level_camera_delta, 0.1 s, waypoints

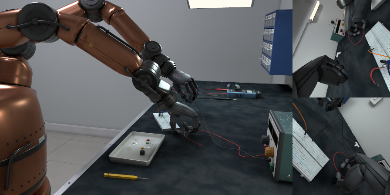R 114 302 752, 5 100 0, 99 -5 14, 8, tips 15 25 90, 15 54 91, 6 36 62, -9 34 55. L 148 237 930, 38 92 8, -65 20 73, 4, tips 13 -31 104, 18 -48 105, 3 -48 105, -11 -48 102. Camera 301, 0 24 97, 100 1 0

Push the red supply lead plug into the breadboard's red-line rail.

R501498497500496500499t500500500i500500500m500500500r500500500 L500500499500500500501t500501500i500500500m500500500r500499500
